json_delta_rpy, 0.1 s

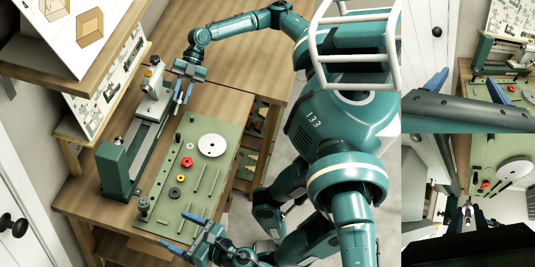R 462 -211 166, 25 78 -57, -96 11 -28, 25. L 445 257 196, 83 -49 -26, -51 -86 -1, 86. Base. Camera 406 776 1324, -1 -59 -80, -100 -3 4

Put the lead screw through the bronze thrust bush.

{"right": {"position": {"x": -1.6, "y": -22.7, "z": 4.0}, "rotation": {"roll": 2.3, "pitch": -3.6, "yaw": 1.1}, "grip": 0.00}}
